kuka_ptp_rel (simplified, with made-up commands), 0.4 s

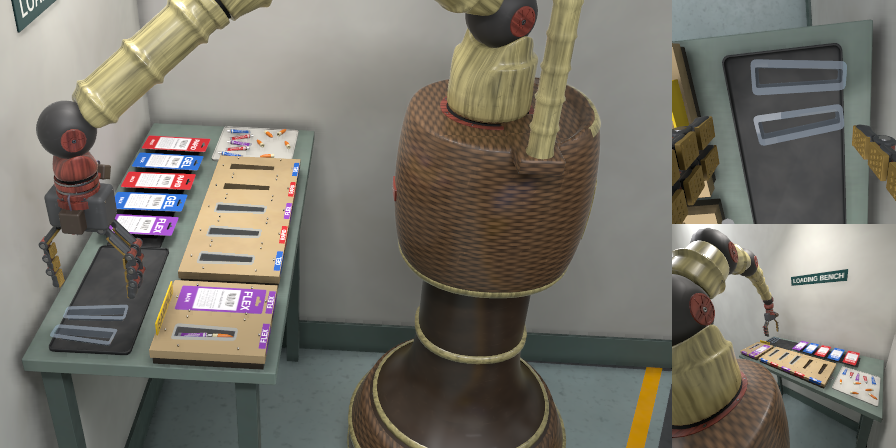R joints -30 57 19 48 0 56 -55, 711 388 88, -1 -1 -100, 99 -10 -1, 115. Torso joints 237. Camera 339 1397 871, -1 -84 -54, -100 -1 3

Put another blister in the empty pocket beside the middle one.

PTP_REL {A1 -1.28, A2 10.68, A3 -5.18, A4 -9.86, A5 0.04, A6 4.35, A7 1.72}
